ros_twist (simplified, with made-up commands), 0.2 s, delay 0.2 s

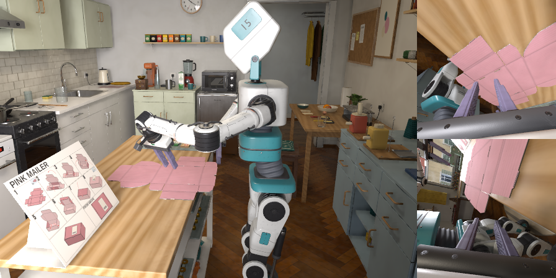R 243 -240 8, -7 91 -42, 10 -41 -91, 40. L 435 194 130, -27 -45 -85, 88 -48 -3, 40. Base. Camera 163 1542 640, 8 -96 -28, -100 -8 0

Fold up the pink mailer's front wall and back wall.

right_twist: {linear: {x: -0.002, y: 0.010, z: 0.002}, angular: {x: 0.16, y: 0.01, z: -0.10}}
right_gripper: {position: 0.040}
left_twist: {linear: {x: 0.015, y: -0.001, z: 0.001}, angular: {x: -0.02, y: 0.13, z: 0.16}}
left_gripper: {position: 0.040}
cmd_vel: {linear: {x: 0.000, y: 0.000}, angular: {z: 0.00}}
